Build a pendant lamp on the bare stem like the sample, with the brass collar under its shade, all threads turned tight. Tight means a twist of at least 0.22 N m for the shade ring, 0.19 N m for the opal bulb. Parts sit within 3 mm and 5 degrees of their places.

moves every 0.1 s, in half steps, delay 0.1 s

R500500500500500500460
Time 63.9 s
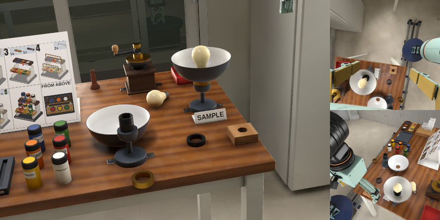C526 R566586575500600500518500402176e602439482

R488506492500496500460
R474516479500488500460
R452530462500478500500
R435542449500472500460
R424548443500468500460
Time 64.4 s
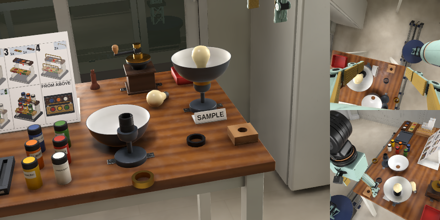C526 R559590570501600500529500404146e600439482

R421550440500466502460
R423550439498466502460
R423552439498466502500
R421552440497466505500
R421550438497466505500
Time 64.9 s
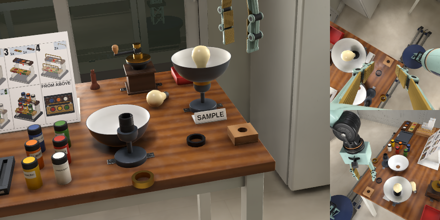C526 R539604554502600501557500418085e589441481

R423550439497466505500
R421552440499466504500
R421550440499466504500
R423550439497466505500
R424550441496466503500
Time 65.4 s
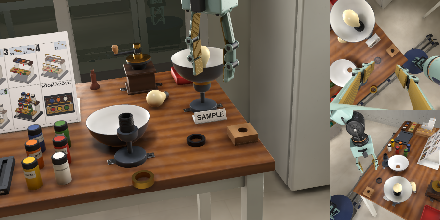C526 R519617538502600501580499440085e575445481

R422552442497466505500
R421552440497466505500
R423550439499466504500
R421550440499466504500
R421550440497466505500
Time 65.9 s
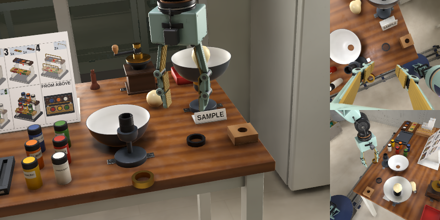C526 R498631522502600501594499467085e557451481

R422552442496466503500
R421552440497466505500
R423554439499466504500
R428558444499466504500
R438558453497468505500
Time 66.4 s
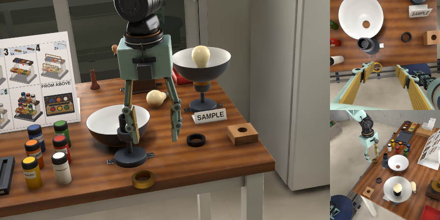C526 R479645506502600501600498498085e537460477

R453556468497472505500
R474544481497480505500
R488532490498488502500
R496518499498494502500
R498510502
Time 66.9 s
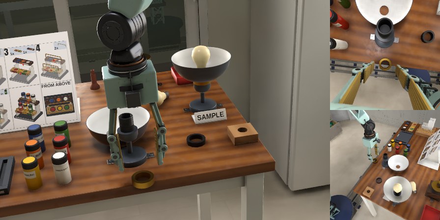C526 R470656500501600500598499517085e524469476

R500504502
R500500500500500502500
hold
hold
R500504500
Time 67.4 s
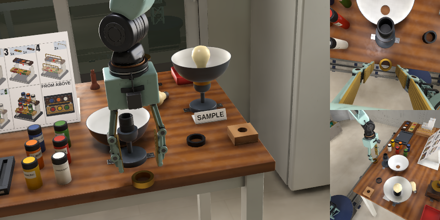C526 R470657500500600500598500518085e523470476

R502518500
R504532499
R502542500
R502542500
R500534500
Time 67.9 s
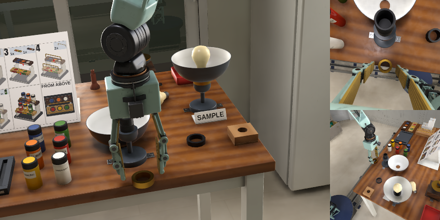C526 R470664500500600500598500518085e520473478

R500522500500500500465
R500508500
R500504500
hold
hold
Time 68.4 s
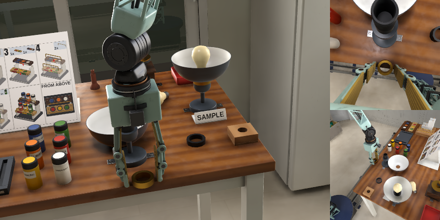C526 R470668500500600500598500518065e517477479

hold
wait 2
R500482500500498500500
R500460500500496500500
R500430500500492500500
R500412502500490500500
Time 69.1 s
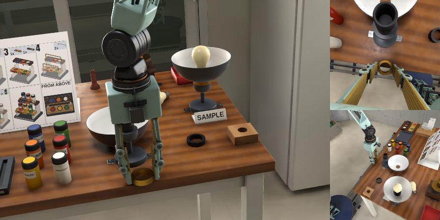C526 R470664500500600500598500520057e519474478

R499402504500490500500
R498402509500490498500
R492408522500488498500
R487416539500488498500
R481432561498488498500
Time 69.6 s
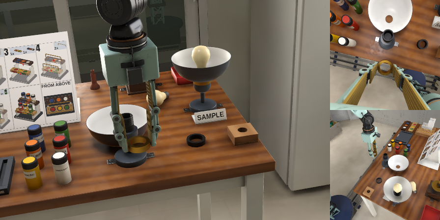C526 R470640502500600501596500529057e534461472

R474452576500488500500
R469472583500488500500
R472486581502490500500
R477502570502492502500
R481510552502494502500
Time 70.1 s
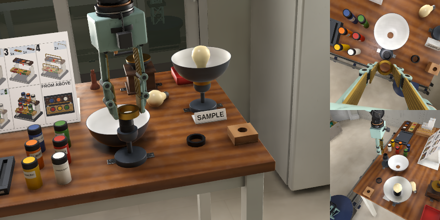C526 R463628520501600499592500539057e537462480

R489514530505494503500
R496516513504496501500
R501510504
R500504500
hold
